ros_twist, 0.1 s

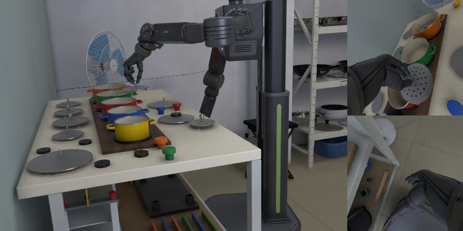R 276 -276 441, 27 72 -63, 10 -68 -73, 81, tips 13 -10 103, 18 89 104, 3 90 105, -11 90 102, -24 88 86. L 501 246 993, 0 -1 -100, -91 41 0, 8, tips 13 -28 104, 19 -50 104, 5 -49 105, -8 -35 47, -18 -35 43. Base. Camera 352 1622 1177, 0 -97 -24, -100 1 -6

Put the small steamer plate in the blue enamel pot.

right_twist: {linear: {x: 0.000, y: 0.000, z: 0.000}, angular: {x: 0.00, y: 0.00, z: 0.00}}
right_gripper: {position: 0.081}
right_thumb: {thumb_x: 0.000, thumb_y: 0.000, thumb_z: 0.000}
right_index: {index_x: 0.000, index_y: 0.000, index_z: 0.000}
right_middle: {middle_x: 0.000, middle_y: 0.000, middle_z: 0.000}
right_ring: {ring_x: 0.000, ring_y: 0.000, ring_z: 0.000}
right_little: {little_x: 0.000, little_y: 0.000, little_z: 0.000}
left_twist: {linear: {x: 0.022, y: 0.235, z: -0.001}, angular: {x: 0.02, y: 0.01, z: 0.18}}
left_gripper: {position: 0.000}
left_thumb: {thumb_x: 0.000, thumb_y: 0.000, thumb_z: 0.000}
left_index: {index_x: 0.000, index_y: 0.000, index_z: 0.000}
left_middle: {middle_x: 0.000, middle_y: 0.000, middle_z: 0.000}
left_ring: {ring_x: 0.000, ring_y: 0.000, ring_z: 0.000}
left_little: {little_x: 0.000, little_y: 0.000, little_z: 0.000}
cmd_vel: {linear: {x: 0.000, y: 0.000}, angular: {z: 0.00}}
